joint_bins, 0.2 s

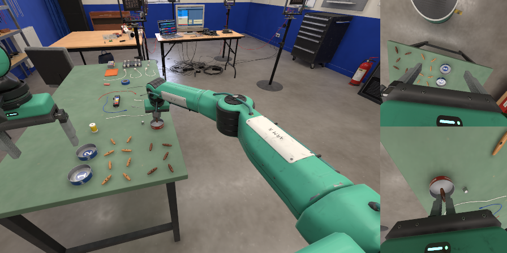R joints 85 7 -95 36 -95 64 -145, 874 -103 51, 34 7 -94, 7 99 10, 10. L joints 110 46 -91 110 108 -98 65, 521 198 281, 0 0 -100, 0 100 0, 110. Torso joints 570. Camera 137 -28 573, 74 -26 -63, -33 -94 0

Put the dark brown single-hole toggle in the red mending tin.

127 128 128 127 128 127 127 0 128 128 128 128 128 128 128 255 128
